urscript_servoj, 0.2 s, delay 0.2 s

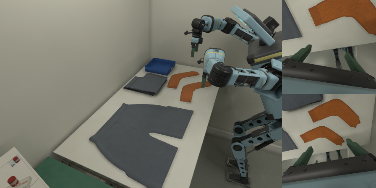R joints 143 10 -95 69 -68 98 -120, 552 -32 280, 0 0 -100, 0 -100 0, 110. L joints 136 43 -96 126 102 -87 59, 398 157 157, 1 0 -100, -39 -92 -1, 110. Torso joints 371. Base. Camera 285 1399 839, 38 -75 -55, -90 -44 -2
servoj([2.5027, 0.1705, -1.6517, 1.2047, -1.1850, 1.7076, -2.0971]) # right
rq_move(0) # right
servoj([2.3727, 0.7501, -1.6774, 2.1970, 1.7816, -1.5247, 1.0286]) # left
rq_move(0) # left
set_torso([0.371])
set_base([0.000, 0.000, 0.0000])

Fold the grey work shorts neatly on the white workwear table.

set_base([0.010, 0.044, 0.0000])
